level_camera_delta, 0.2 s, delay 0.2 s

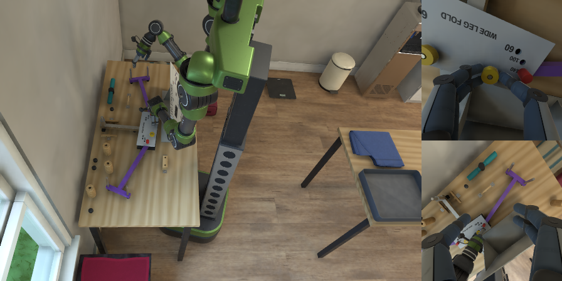R -210 1283 1410, -22 96 16, 52 -2 85, 71, tips 0 -45 146, 12 44 147, -12 43 147. L -113 1583 1242, 1 100 -1, -24 2 97, 24, tips 0 20 145, 12 -22 147, -12 -20 147. Base. Camera 2446, 12 81 58, 99 -15 0

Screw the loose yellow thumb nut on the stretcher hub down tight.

R500500500500500500501t500500500i500501500m500500500 L500501499500529500480t500468482i500527489m500526488 B500500500
